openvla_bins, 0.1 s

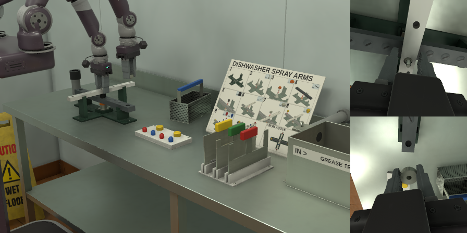R -183 -169 2088, 2 95 32, 53 -28 80, 29. L -315 -117 2257, 3 95 32, 68 22 -70, 38. Base. Camera 1494, -2 -95 -32

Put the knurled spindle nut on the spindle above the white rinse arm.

123 127 133 128 115 123 1 127 119 126 128 128 128 102 128 128 128
